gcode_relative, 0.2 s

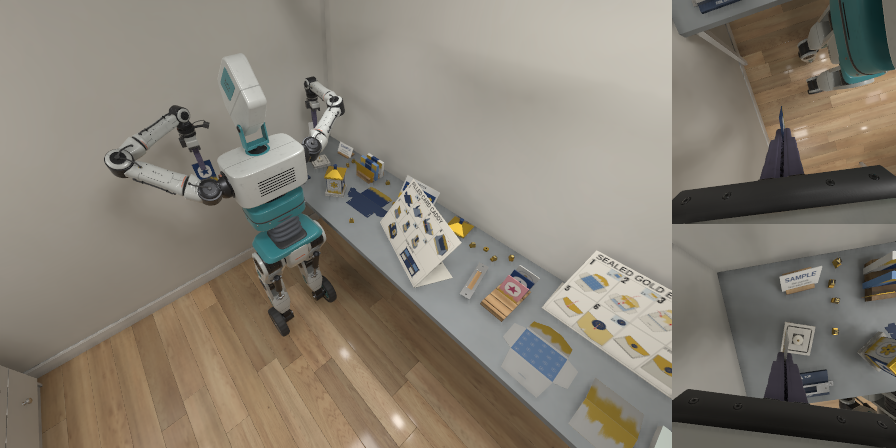R 488 -557 1050, 0 0 -100, -96 29 0, 2. L 346 188 1148, 0 0 -100, -99 14 0, 2. Base. Camera -946 357 1909, 56 -41 -72, -61 -79 -3

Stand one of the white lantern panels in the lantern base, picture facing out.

T1 G91 G1 X0.0 Y0.0 Z-6.5 A0.0 B0.0 C0.0 S0.5
T2 G91 G1 X0.0 Y0.0 Z0.0 A0.0 B0.0 C0.0 S0.0
